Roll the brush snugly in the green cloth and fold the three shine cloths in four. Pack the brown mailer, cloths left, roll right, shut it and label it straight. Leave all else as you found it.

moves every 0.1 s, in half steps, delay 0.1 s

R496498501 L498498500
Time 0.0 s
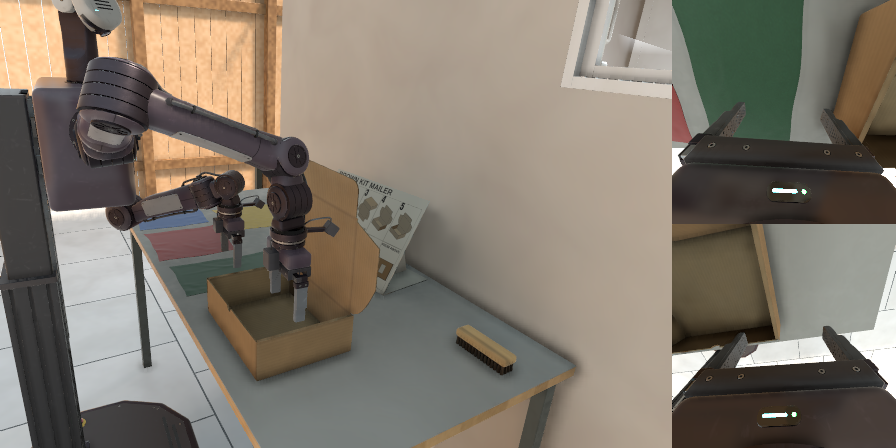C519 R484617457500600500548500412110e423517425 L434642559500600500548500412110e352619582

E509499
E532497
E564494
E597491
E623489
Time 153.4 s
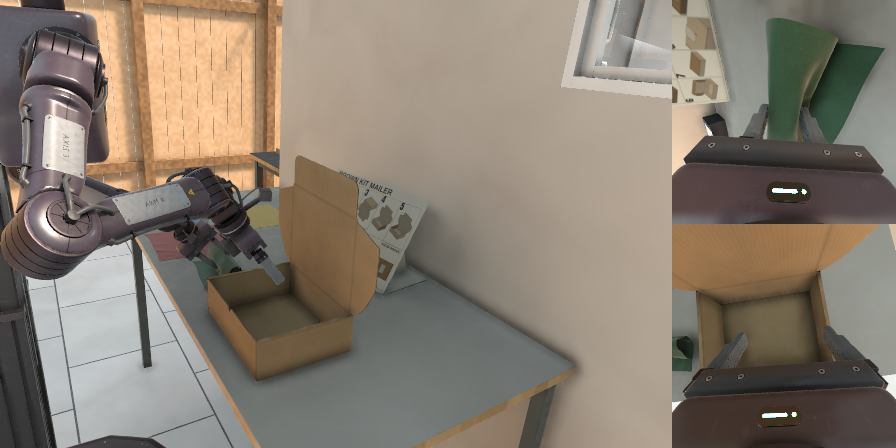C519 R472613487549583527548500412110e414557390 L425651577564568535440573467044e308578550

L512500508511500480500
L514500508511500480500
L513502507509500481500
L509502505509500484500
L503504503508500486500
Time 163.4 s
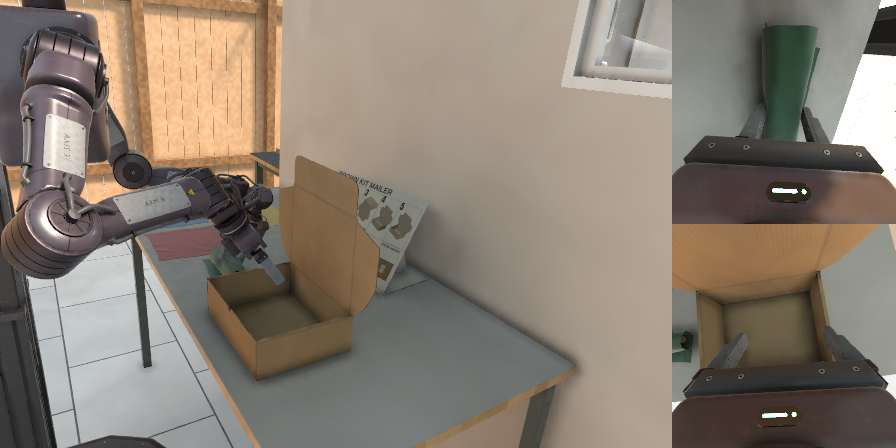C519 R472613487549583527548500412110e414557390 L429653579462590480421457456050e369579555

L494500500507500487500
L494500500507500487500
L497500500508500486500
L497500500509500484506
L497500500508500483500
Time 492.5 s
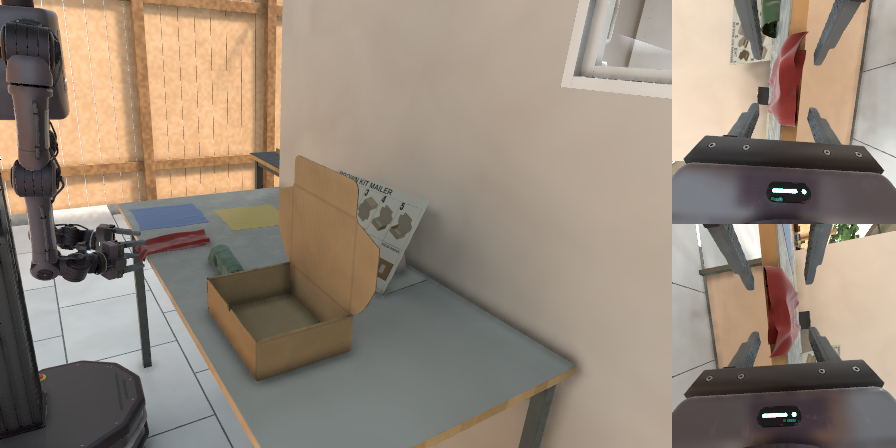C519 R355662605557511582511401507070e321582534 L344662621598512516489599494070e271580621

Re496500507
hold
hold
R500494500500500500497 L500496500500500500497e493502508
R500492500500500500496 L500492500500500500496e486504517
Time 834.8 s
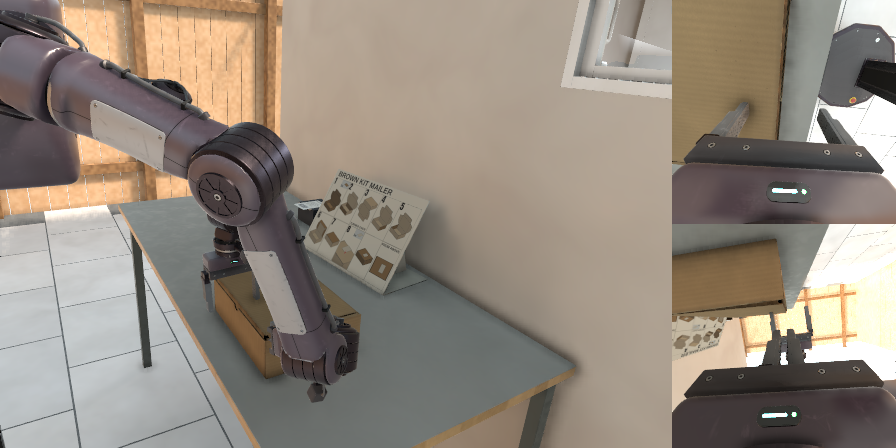C519 R480623448450534579415496448008e476530376 L450637489504600502416504446099e403532535

L497508501
L497506501
L497504501
L497504501
L497504501
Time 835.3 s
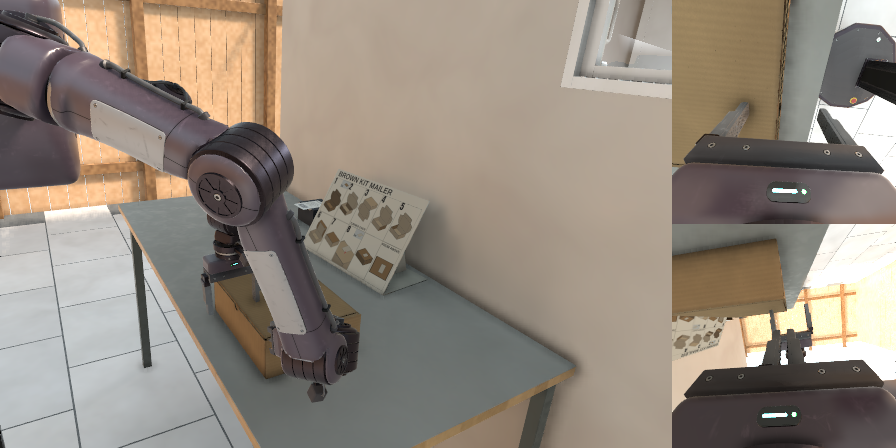C519 R480623448450534579415496448008e476530376 L450639489504600502416504446099e403533534

hold
hold
R499494502498506503500 L497492501
R501490503495514508500e497490479 L497484501501500498497
R501488503494516510500e495484471 L498480499
R499488502495516508500e493488470 L498480499501500498495
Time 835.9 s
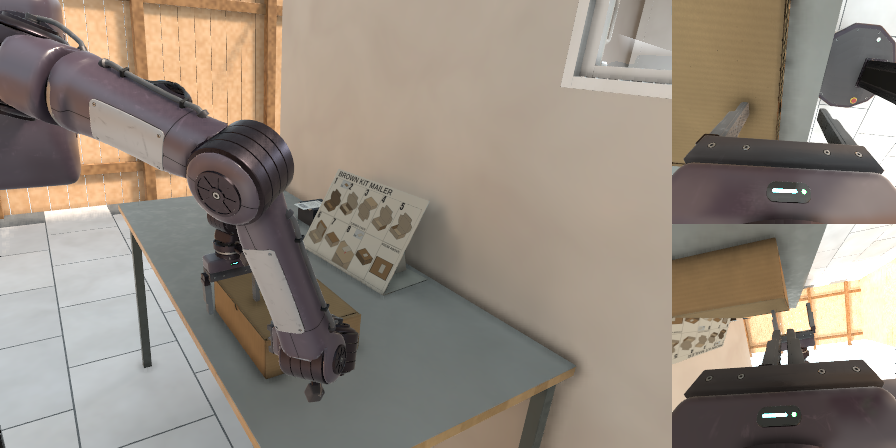C519 R481623449453534581413492452008e476528374 L451638489504600503416505446099e403533535

R499488502495518508500e492488471 L497480501501500498500
R502488504492518509500e492486471 L496478502502500497500
R503488502491518511500e490490470 L498478503
R503488502493520512500e487492468 L499480502502500497496
R503486502493522512500e485494467 L499480502
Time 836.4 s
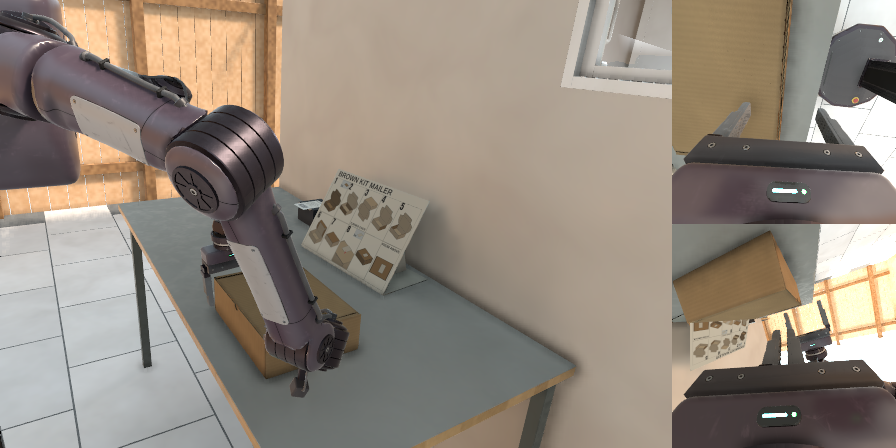C519 R482620449465536586407480470008e473524363 L451632489507600504416508446090e402530537

R503486502493522512500e484494469 L497480501502500497500
R502486504493522512500e485494472 L497480501503500495500
R502486504490522512500e483494470 L499478502504500493495
R502488504490522512500e481496469 L500480507505500492500
R504486505491524514500e483500475 L501478513506500490497
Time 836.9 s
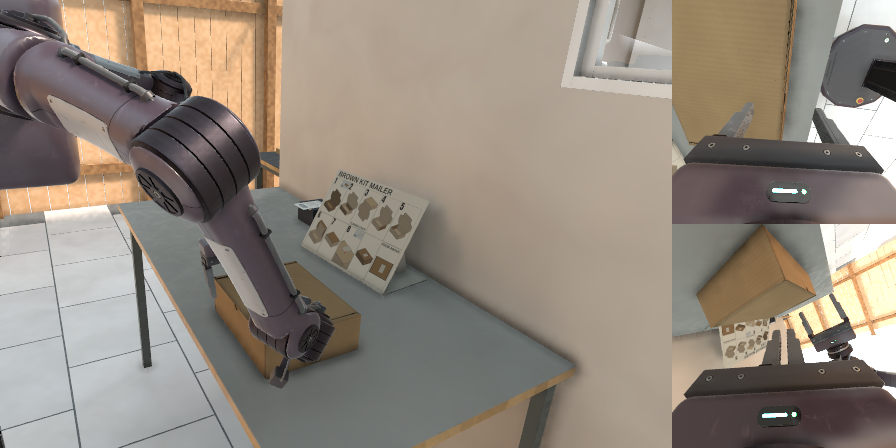C519 R484616450479540589406467492008e468522354 L451626489512599507416514447085e402527538

R504486505490524515500 L499478516506500490500
R503486507490524515500 L500478519506500490497
R504484509491526514500 L501478524507500488500
R505486508489526514500 L501478529507500488497
R505484510489526514500 L502478530507500488500
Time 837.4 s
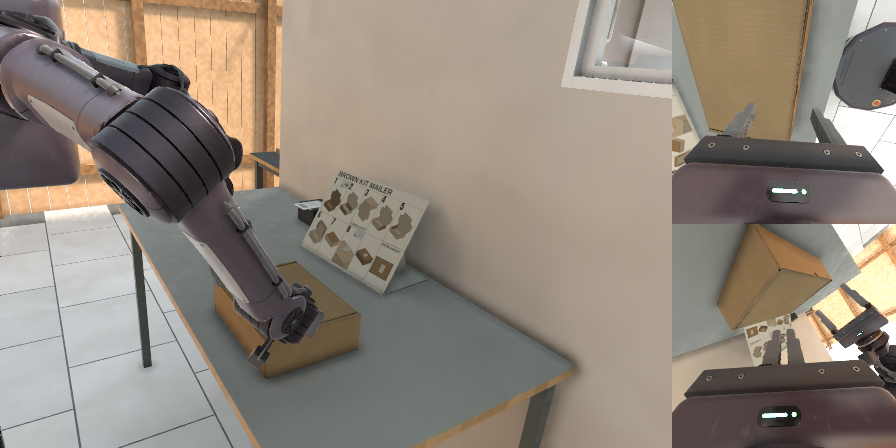C519 R485613452494546589413455518008e464519348 L452621495522597514418526448076e399523543

R502484511490528515500 L502478534507498488497
R502486511490528515500 L503478537507500488500
R502486511489528517500 L503478540509500486497
R501484513489528517500 L502480542509500486500
R502484511488528516500 L501482543507500488496
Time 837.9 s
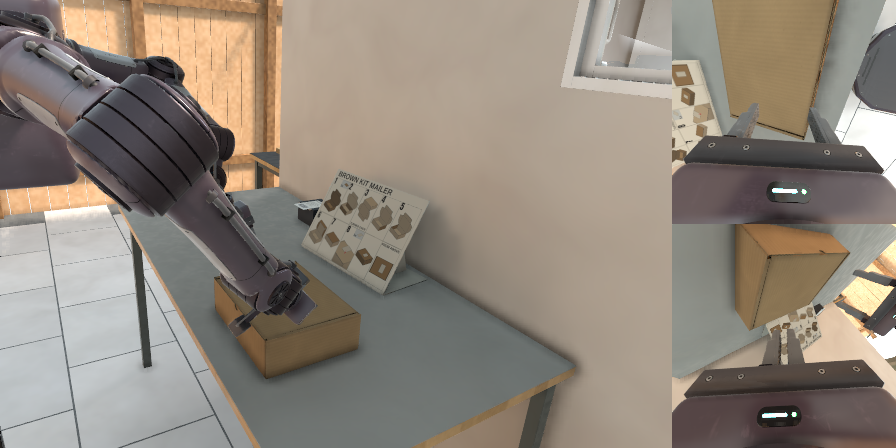C519 R487609454509555583429445544008e462517345 L454615504533592521422539450070e394519549

R502486511488528516500 L503482544507498488500e479482522
R501486513489528517500 L504482545509498486497e479482518
R500486512489528517500 L504484545509500486500
R500486512488528516500 L503486544509500486497
R500486512488530516500 L501490543509500486500
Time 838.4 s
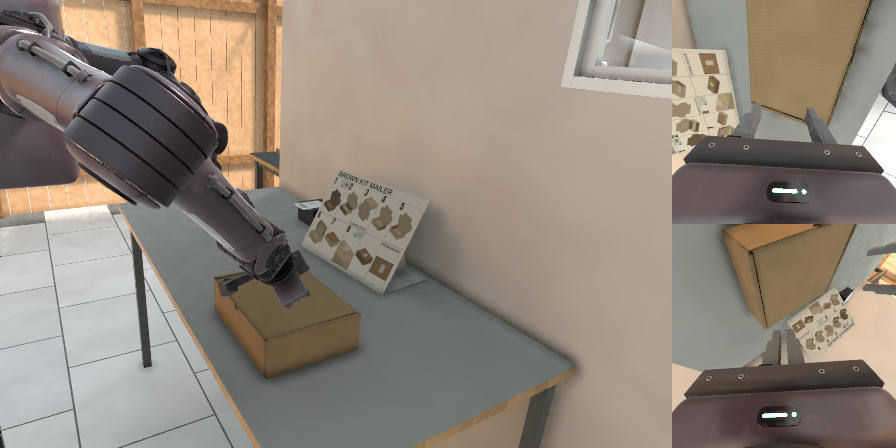C519 R488606457520566572453442567008e463515346 L455610517543586528428551453060e387515554

R498488511489530517500 L501492543507500488497
R498488511489528517500 L502494542507500488500
R499488509488528516500 L502494539509500486497
R499488509488528516500 L502494539509500486500
R497488508489528517500 L503494540509500486497e484484511
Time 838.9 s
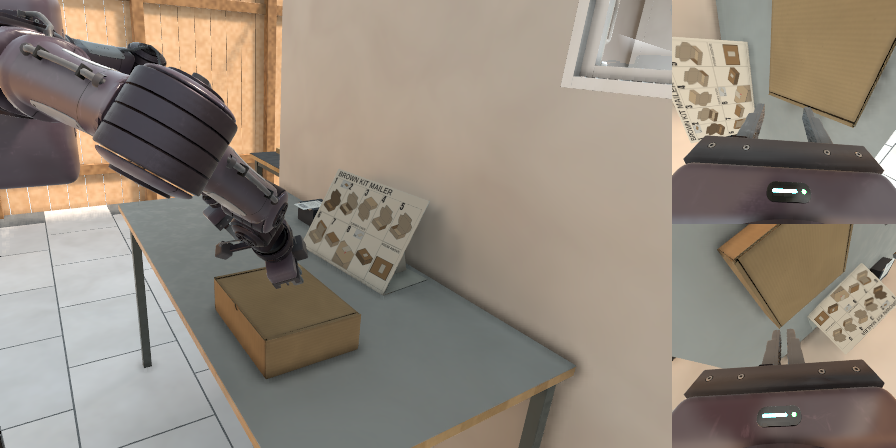C519 R489603460527577558483445582008e468515352 L456609528553578534435563458054e379513559

R497488508489528517500e530490543 L502494542507500488500
R497490508489528517500 L502494539507500488500e478492512
R499490509488528516500 L502496539507498488500e475504510
R496490510488528516500 L500496540507498488495e472508511
R495488508490528515500 L502496539507500488500e473508509
